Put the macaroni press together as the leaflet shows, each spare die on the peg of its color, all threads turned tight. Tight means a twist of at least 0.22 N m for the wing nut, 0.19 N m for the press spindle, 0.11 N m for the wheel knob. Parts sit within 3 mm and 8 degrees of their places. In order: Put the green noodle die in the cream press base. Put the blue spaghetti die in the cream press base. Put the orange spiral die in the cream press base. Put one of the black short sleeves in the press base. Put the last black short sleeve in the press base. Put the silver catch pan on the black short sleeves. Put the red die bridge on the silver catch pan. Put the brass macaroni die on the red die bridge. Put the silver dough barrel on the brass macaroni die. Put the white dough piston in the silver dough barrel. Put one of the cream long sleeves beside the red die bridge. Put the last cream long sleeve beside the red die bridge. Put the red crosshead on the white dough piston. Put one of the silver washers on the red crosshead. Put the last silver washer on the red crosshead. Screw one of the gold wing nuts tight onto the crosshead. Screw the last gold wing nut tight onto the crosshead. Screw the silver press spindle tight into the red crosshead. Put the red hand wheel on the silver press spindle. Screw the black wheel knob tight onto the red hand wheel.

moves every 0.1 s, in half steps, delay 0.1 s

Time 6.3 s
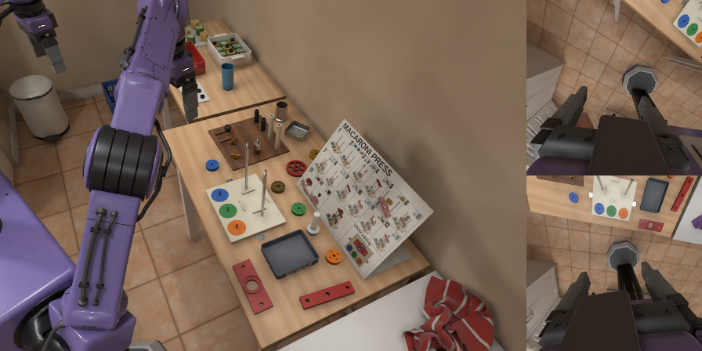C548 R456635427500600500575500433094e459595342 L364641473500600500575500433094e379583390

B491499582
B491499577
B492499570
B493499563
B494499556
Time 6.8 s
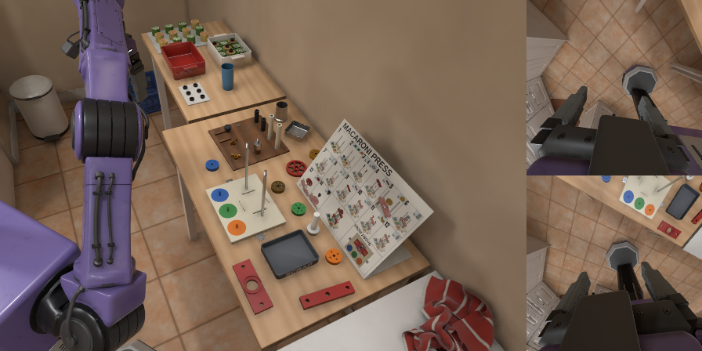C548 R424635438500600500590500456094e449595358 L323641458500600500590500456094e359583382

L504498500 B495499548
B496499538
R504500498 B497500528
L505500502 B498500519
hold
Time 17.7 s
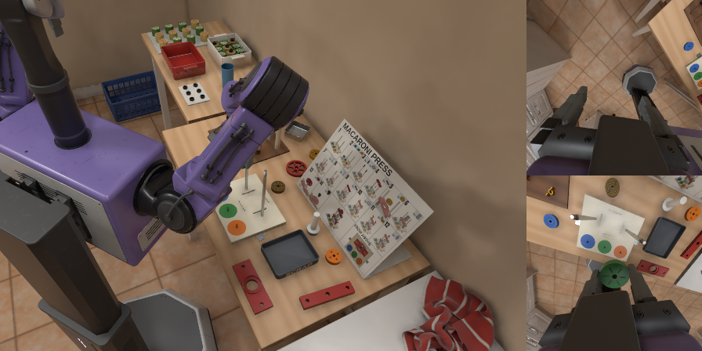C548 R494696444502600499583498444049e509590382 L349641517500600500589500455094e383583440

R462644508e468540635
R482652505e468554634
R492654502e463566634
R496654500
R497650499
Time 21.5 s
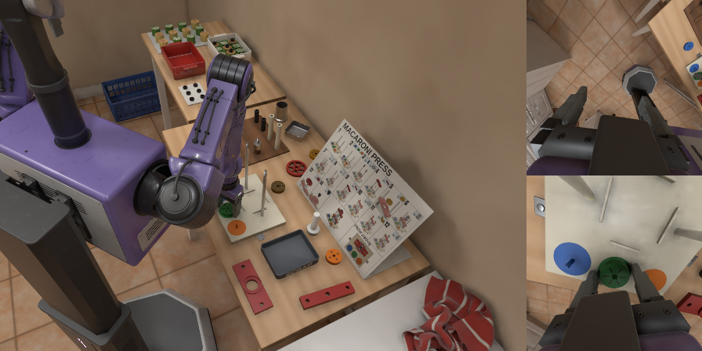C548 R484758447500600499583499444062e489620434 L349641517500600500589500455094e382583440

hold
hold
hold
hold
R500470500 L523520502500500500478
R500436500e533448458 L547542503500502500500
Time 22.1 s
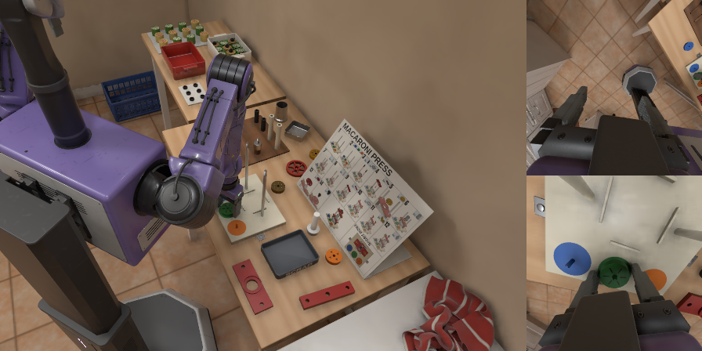C548 R484758447500600499583499444062e489620434 L349641517500600500589500455094e382583440

R500398500e552418431 L577568505
R501374497e564406406 L596584507500504500500e535512493
R503360496e567404389 L607594506e521506493
R507356492e565412377 L609598507500504500500e507502496
R527366477e566424365 L609598507e497500504
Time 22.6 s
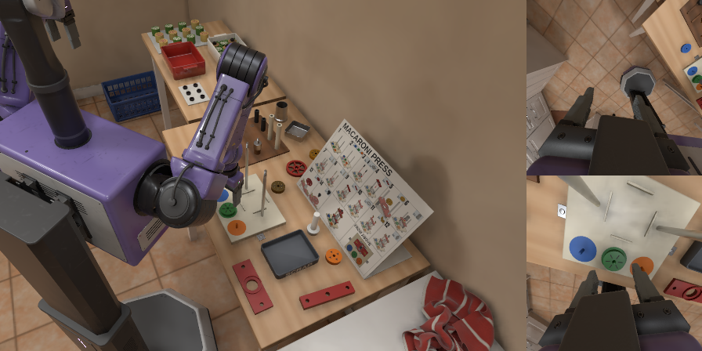C548 R484741447500600499583499444062e497607421 L362653518500600500589500454072e388585439

R549384459e565438356 L607598508e489500513
R575420437e564458362 L609598507502504499500e487500523
R596454419e562478371 L611598506e492504533
R608486408e559494382 L613598505502504499500e496510540
R613502406e554504391 L612598503502504499500e502514548
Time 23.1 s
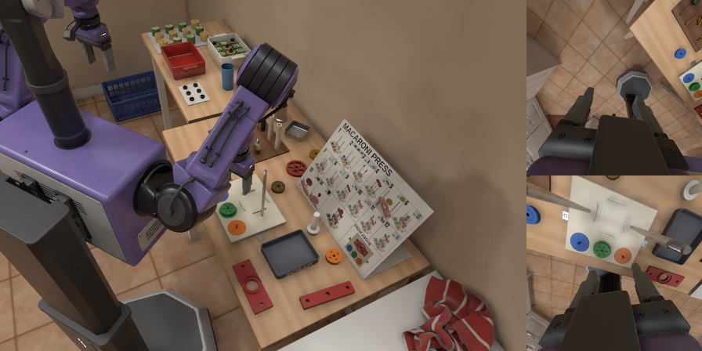C548 R491720441500600500583500444062e509595395 L380670519499600500588500452072e387586442

R615514409e549514398 L613600501e507520553
R618522415e546520406 L611598497501504497500e510524555
R623532421e546530418 L610600491499504498500e521532554
R627540428499500498510e547538429 L608600487e526536554
R630548438e549548441 L608600483500504500500e530542554
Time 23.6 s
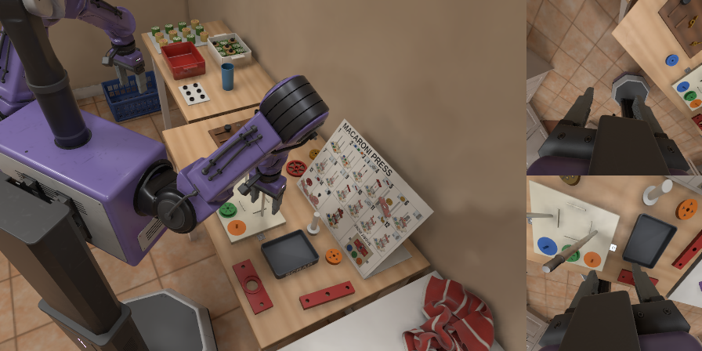C548 R515722423499600500583500444062e519597375 L404691519500600500586500450072e389589451

R632556446e544548464 L609600480502504499500e531546552
R632562455e545554483 L609600476e533550551
R631568462 L607600472501504497500e536556549
R632570468 L605600468e541560544
R631574471 L603598465499504498500e543566543
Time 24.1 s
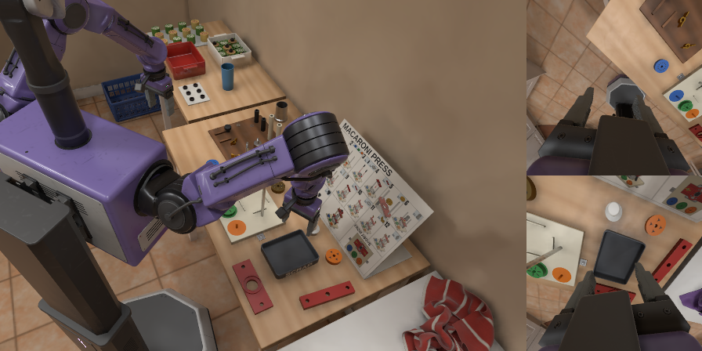C548 R540732413499600500583500444072e528607367 L425711515499600500585500448072e395598461

R630574473 L604598462502504499500e541574544
R624574474 L606598461502504499500e538580543
R604570478 L604600462e538588543
R579562482 L604600462499504498500e538596539
R547544487 L602598463e538604534
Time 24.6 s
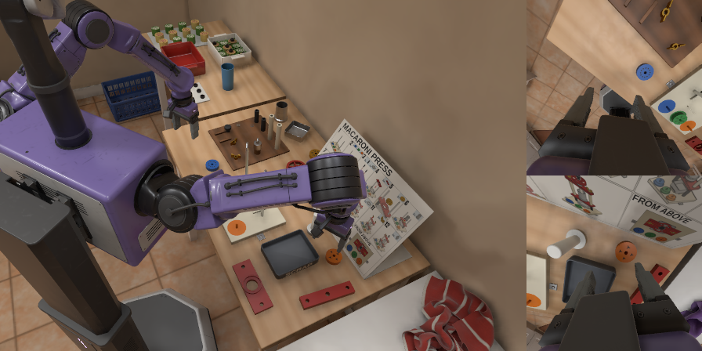C548 R562744409499600500583500444072e538625363 L443728509499600500584501446072e403613470

L599596465e535610529
L580588472502502499500e532606522
R502502499502500499500 L559576479e521592519
L533552490e512560510
hold
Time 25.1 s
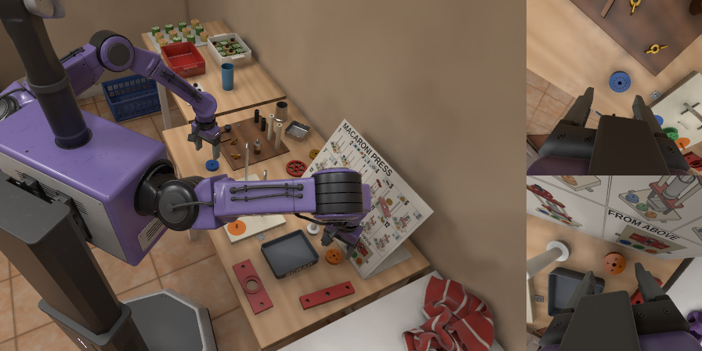C548 R570751407500600500583500444072e540632362 L463748502499600499583500444072e410633475

hold
hold
L500500500
hold
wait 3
L501522502e498526510
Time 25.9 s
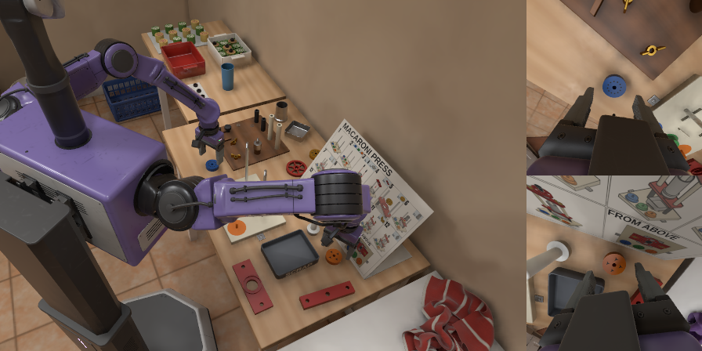C548 R570751407500600500583500444072e540632362 L465751501500600500583500444072e411637476

L503542505500502500500e494544514
L503556505
L500552504
L499544503
L500534500
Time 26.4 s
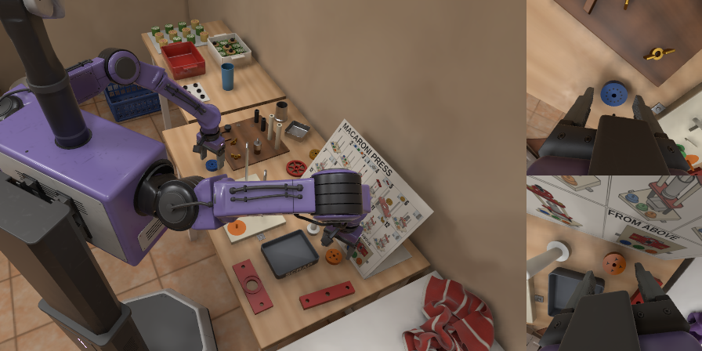C548 R570751407500600500583500444072e540632362 L465759502500600500582500443072e411644478

L499522498
L500512500
hold
hold
L500500500
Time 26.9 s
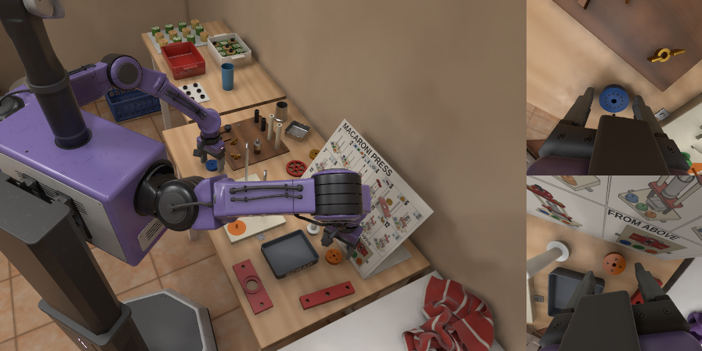C548 R570751407500600500583500444072e540632362 L465763502500600500582500443072e411648478

L500500500500500500460
L500500500500500500460
L500500500500500500460
L500500500500500500490
L500500500500500500490
L500500500500500500490
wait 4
L501478488
L506456472e495460503
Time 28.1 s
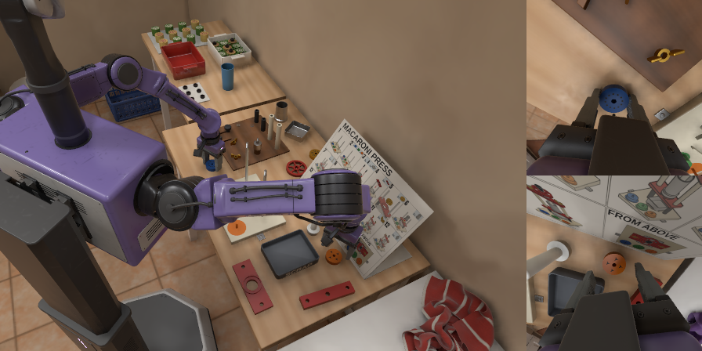C548 R569751407500600500583500444072e540632362 L465763502500600500582500443050e411648478

L517446437e499444494
L526450401e502450490
L533458375e511458481
L535462363e509466482
L537462362e510478484
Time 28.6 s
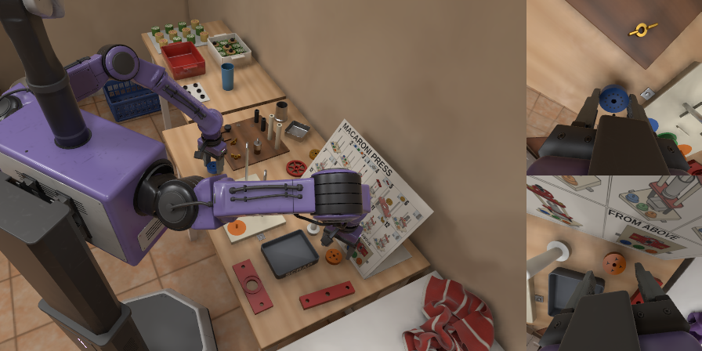C548 R569751407500600500583500444072e540632362 L468755490500600500582500443050e411639476

L535466367e510492488
L528482393e510508493
L521500422e507518496
L513508455e504520500
hold
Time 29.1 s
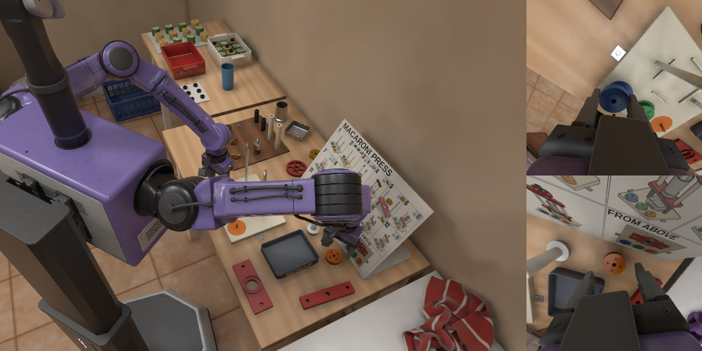C548 R569751407500600500583500444072e540632362 L474749468500600500582501443050e413638474

hold
L499502498500498500500
hold
hold
hold
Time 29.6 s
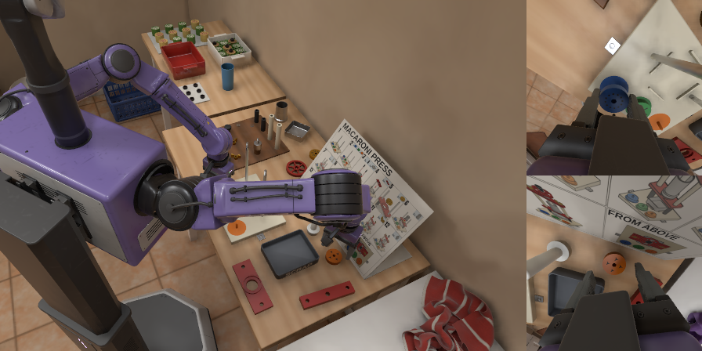C548 R570751407500600500583500444072e540632362 L475751464500600500582500443050e414639474

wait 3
L500504500e496510506
L500506500e496516509
L500508500e491520514
L500508500e492516511
L499510498e492518511
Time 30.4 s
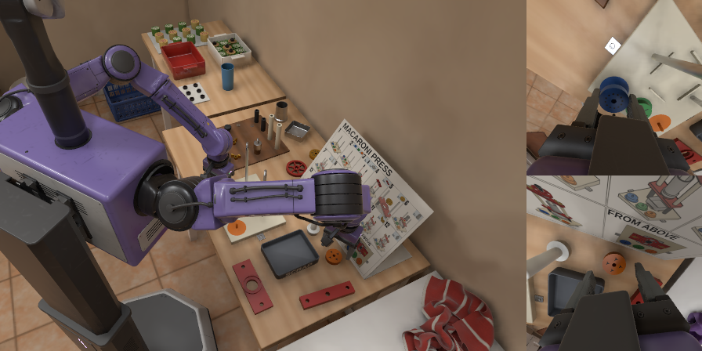C548 R570751407500600500583500444072e540632362 L475751464500600500583500444050e413641475

L497512499e492520511
L497514499e490522512
L500514500
L500514500
L500514500
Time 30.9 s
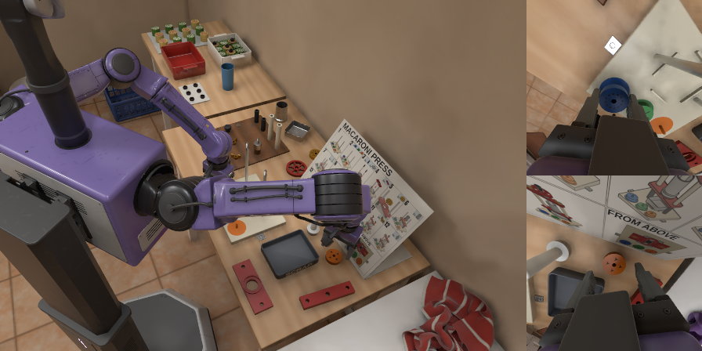C548 R570751407500600500583500444072e540632362 L475754464500600500583500444050e412645477

L500514500
L500512500
L500514500
L500514500
L500514500
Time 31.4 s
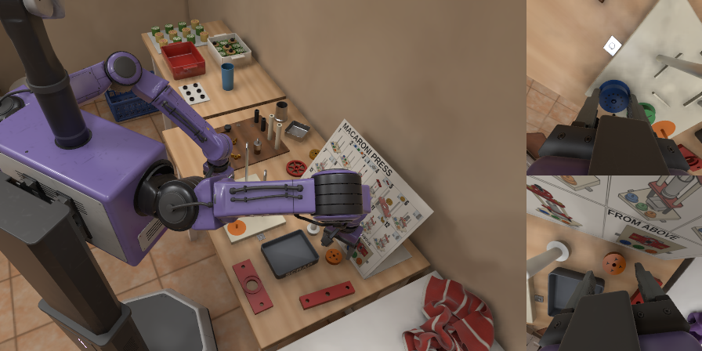C548 R570751407500600500583500444072e540632362 L475756464500600500583500444050e412647476

L500510500
hold
hold
L498502501500500500512
hold
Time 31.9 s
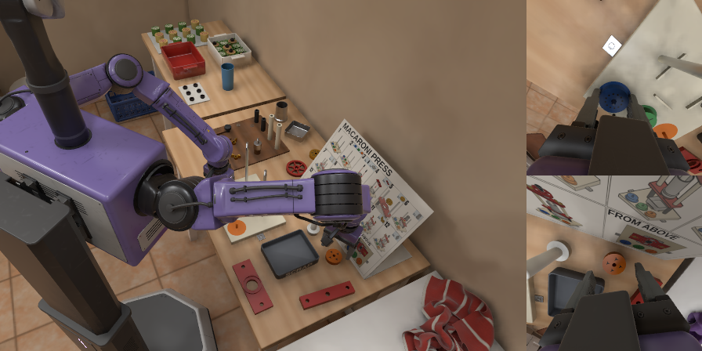C548 R569751407500600500583500444072e540632362 L475758464500600500583500444050e413649476

hold
hold
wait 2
R499522498 L498472501500502500500
R499544498500502500500 L495442503500506500500e484460513
R498556496 L476412510500520500500e461436529
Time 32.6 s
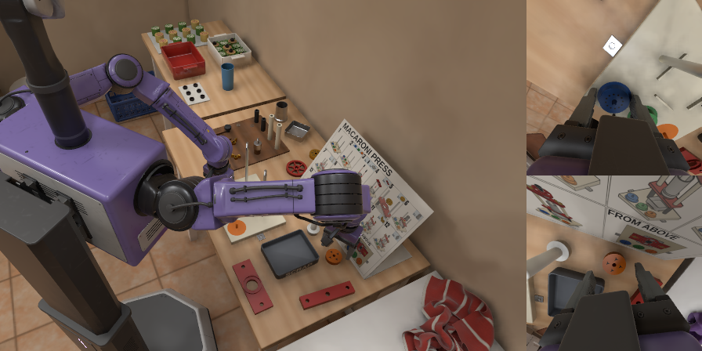C548 R570752407500600500583500444072e540632362 L475758464500600500583500444062e413648476

R499552498 L455396518500538500500
R497542499500500500500 L435388527500552500500
R498532501 L426384531500560500500
R498522501 L422384531498564501500e397426544
R500512500500500500460 L422386531498564501500e390436541
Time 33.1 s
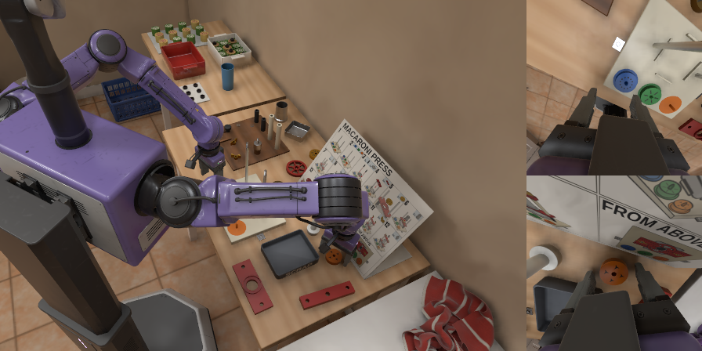C548 R569761407500600500582500443072e542639365 L469741467500600501571500429062e402634483

R500504500500500500460 L421386534499564503500e386446536
R500500500500500500460 L421386534501564502478e384450528
R500500500500500500490 L421384534501566502500e382456520
R500500500500500500490 L420386532499566503500e381462514
R500500500500500500490 L421386534499566503500e382468507
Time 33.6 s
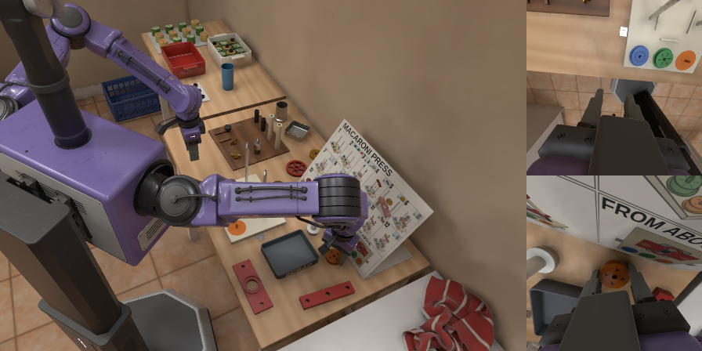C548 R569763407500600500582500443049e542640366 L453717473501600500532500405040e380622490

L423386533499564503500e384474501
L423386533499564503500
L424390532501562502500
L431402529501556502500
L443418525500548500500
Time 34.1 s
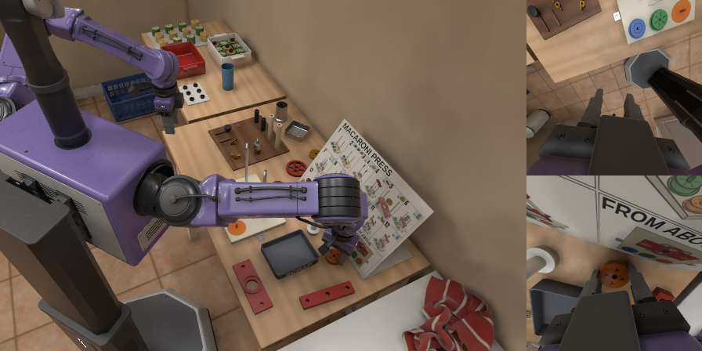C548 R569763407500600500582500443049e542640366 L438695480500600500490500401040e358617490

L461446516499532503500
hold
L493490504
hold
hold
